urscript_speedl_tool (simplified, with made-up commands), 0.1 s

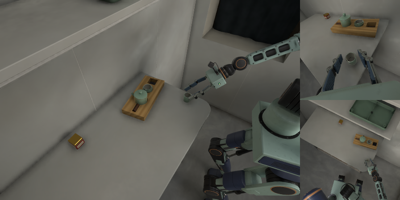R 218 687 666, -79 60 -12, -16 -1 99, 61. Camera 748, 0 75 66, 100 1 0

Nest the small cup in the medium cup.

speedl(in_tool([0.000, 0.000, 0.000, 0.00, 0.00, 0.00]), a=5)
rq_move(201)
